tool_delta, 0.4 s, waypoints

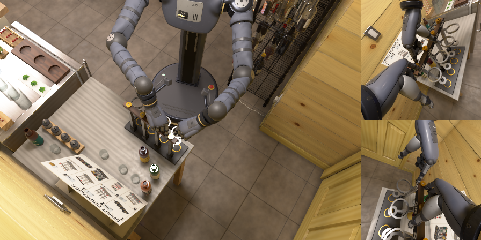R -31 1182 515, 0 100 0, 52 0 -85, 72, tips 15 -12 123, 10 105 123, 6 43 74, -10 40 66, -21 39 60. L 77 1176 483, 0 100 1, 97 0 22, 67, tips 15 12 123, 17 -96 127, 6 -44 74, -10 -40 66, -21 -39 60. Base. Camera 1463, 4 91 42, 100 -4 0

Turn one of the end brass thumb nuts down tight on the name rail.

R507498500500501498499t500500500i508501500m500500499r500500500l499500499 L495497501500500499508t500500500i498483494m500500501r500500500l500500500 B500500500
